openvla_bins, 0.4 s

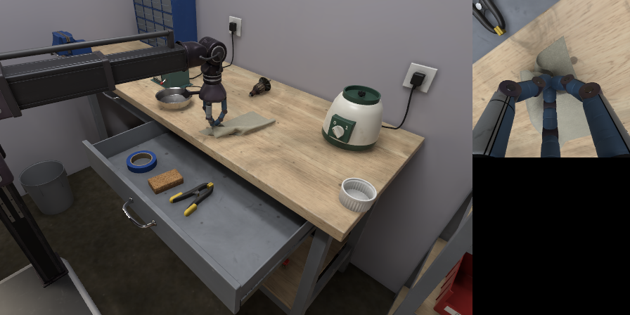R -81 -127 1029, -3 79 61, 26 -58 77, 0, tips 0 -7 146, 4 5 146, -9 3 147. Camera 727, 3 -79 -61

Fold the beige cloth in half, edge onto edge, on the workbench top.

127 129 129 128 128 128 53 128 128 128 128 128 128 128 128 128
